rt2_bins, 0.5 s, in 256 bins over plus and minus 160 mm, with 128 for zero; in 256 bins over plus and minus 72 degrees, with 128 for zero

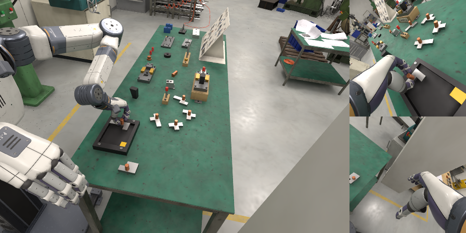R 432 -157 315, 0 0 -100, 100 0 0, 96, tips 15 -12 123, 21 106 124, 4 106 125, -13 107 122, -28 104 102. L 376 283 44, 3 1 -100, -38 -92 -2, 24, tips 15 -28 124, 24 -67 125, 7 -66 125, -10 -40 62, -21 -38 58. Camera 659 -319 677, -6 73 -68, 98 17 9

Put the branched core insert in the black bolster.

0 128 128 128 128 128 128 0 128 128 128 128 128 128 128 128 128 128 128 128 128 128 128 160 147 159 128 129 127 189 128 128 128 128 129 128 128 128 128 128 128 130 127 127 129
